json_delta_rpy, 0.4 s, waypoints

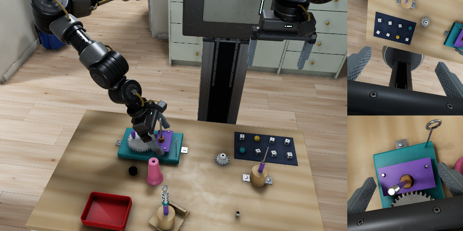R 461 -203 833, 1 50 -87, 100 -2 0, 106. L 450 84 1140, 0 0 -100, 0 -100 0, 110. Base. Camera 1091 -86 1554, -71 -9 -70, -12 99 0

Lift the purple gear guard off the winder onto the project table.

{"right": {"position": {"x": 0.0, "y": -0.3, "z": 0.3}, "rotation": {"roll": 0.0, "pitch": -0.1, "yaw": -0.1}, "grip": 0.76}, "left": {"position": {"x": 0.0, "y": 0.0, "z": -0.1}}, "base": {"forward": 0.1, "left": 0.0, "turn_left": 0.0}}
